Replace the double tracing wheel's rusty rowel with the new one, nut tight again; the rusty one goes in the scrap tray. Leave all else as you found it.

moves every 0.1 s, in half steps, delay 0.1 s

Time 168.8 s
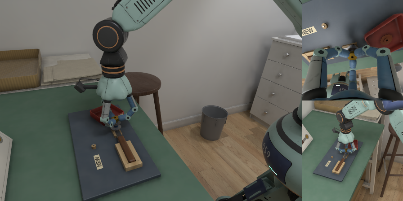C528 R478587376500600500540500592014t500484631i516504631m488505630e548473372

R500500500500520500500i479492485m513491489
hold
hold
Rt500511493i481493487m512493492
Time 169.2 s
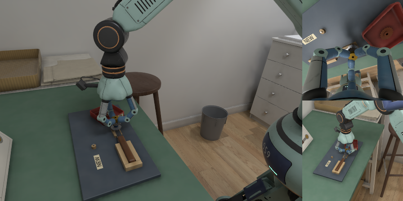C528 R478587376500600500551500586014t500485630i516505631m487504630e548473372

R501498502500498500500t500508495i485495491m508495495
Rt500506496i487497493m505497497
Rt500504498i491498496m503498499
Rt500502499i497499499m502499499
Rt500499500i501500500m500500499
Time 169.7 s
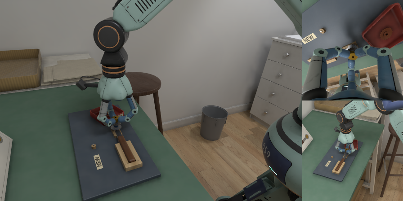C528 R478587376500600500550500587017t500483631i517505632m486504631e548473372

Rt500497499i502501499m498501499
Rt500496499i503502499m496502499
Rt500490502i507507500m490508501
Rt500491502i506507501m492508502
Rt500495501i504505501
